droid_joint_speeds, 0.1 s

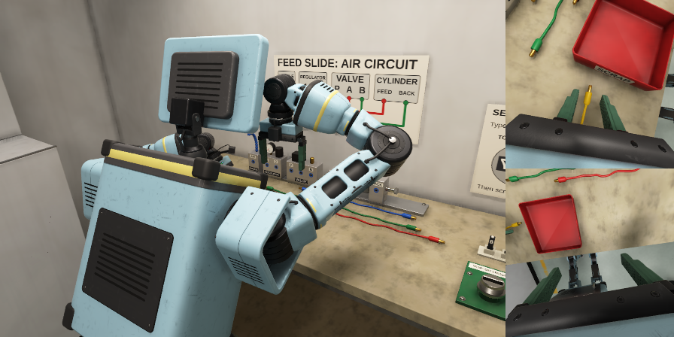R joints 141 34 -65 117 126 -112 95, 339 -136 266, 0 0 -100, 0 -100 0, 110. L joints 107 56 -72 116 100 -73 -26, 469 163 53, 4 -50 -87, -100 -10 0, 40. Torso joints 370. Base. Camera -453 -587 647, 75 53 -40, 55 -83 -7

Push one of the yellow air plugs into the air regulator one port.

[0.00, -0.01, 0.00, -0.01, 0.00, 0.00, 0.00, 0.00, -0.17, 0.00, -0.05, -0.03, -0.10, 0.10, -0.18, 0.64, 0.000, 0.000, 0.000, 0.00]
